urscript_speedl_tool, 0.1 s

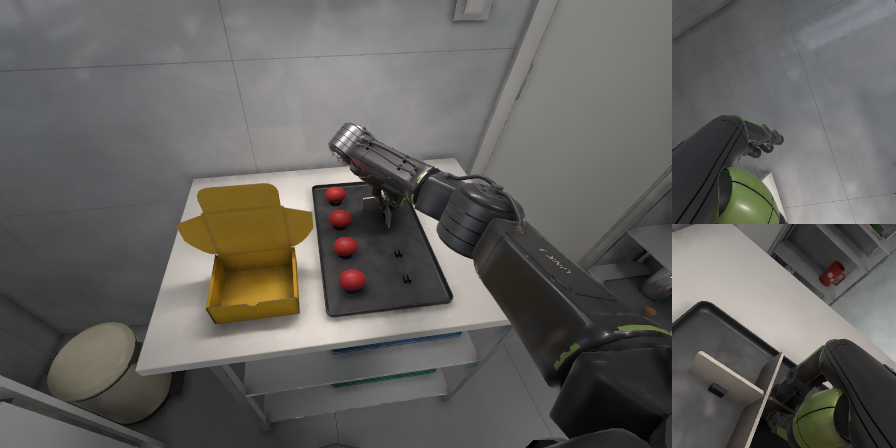R 128 517 561, 0 100 1, 99 0 13, 0, tips 15 39 124, 24 53 126, 6 53 125, -10 40 59, -21 40 54. L -509 174 57, 50 -11 86, 80 -31 -51, 96, tips 15 12 123, 21 -106 124, 4 -106 125, -13 -107 122, -28 -104 102. Base. Head -13 46. Camera 1376, 0 72 69, 100 0 0

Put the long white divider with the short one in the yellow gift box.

speedl(in_tool([0.001, 0.001, -0.100, -0.01, 0.00, -0.04]), a=5) # right
rq_move(255) # right
set_thumb([0.000, 0.000, 0.000]) # right
set_index([0.000, 0.000, 0.000]) # right
set_middle([0.000, 0.000, 0.000]) # right
set_ring([0.000, 0.000, 0.000]) # right
set_little([0.000, 0.000, 0.000]) # right
speedl(in_tool([0.000, 0.000, 0.000, 0.00, 0.00, 0.00]), a=5) # left
rq_move(0) # left
set_thumb([0.000, 0.000, 0.000]) # left
set_index([0.000, 0.000, 0.000]) # left
set_middle([0.000, 0.000, 0.000]) # left
set_ring([0.000, 0.000, 0.000]) # left
set_little([0.000, 0.000, 0.000]) # left
set_base([0.000, 0.000, 0.00])
set_head([0.00, 0.00])
